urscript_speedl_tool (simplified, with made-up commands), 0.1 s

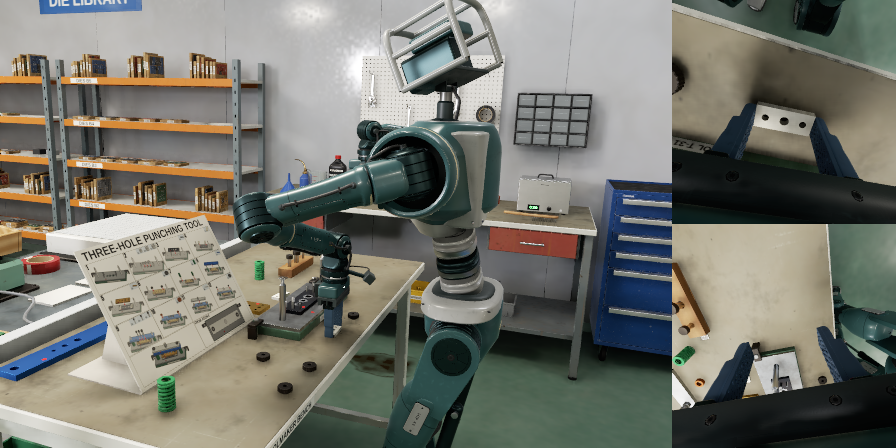R 103 295 1740, 0 100 -1, 94 0 -34, 68. L 7 547 1333, 0 100 0, -31 0 -95, 58. Base. Camera 561, 1 21 98, 100 -2 0

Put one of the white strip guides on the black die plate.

right: speedl(in_tool([0.000, 0.000, 0.000, 0.00, 0.00, 0.00]), a=5)
right: rq_move(98)
left: speedl(in_tool([-0.018, -0.001, -0.073, 0.00, 0.01, -0.17]), a=5)
left: rq_move(144)
set_base([0.000, 0.000, 0.00])
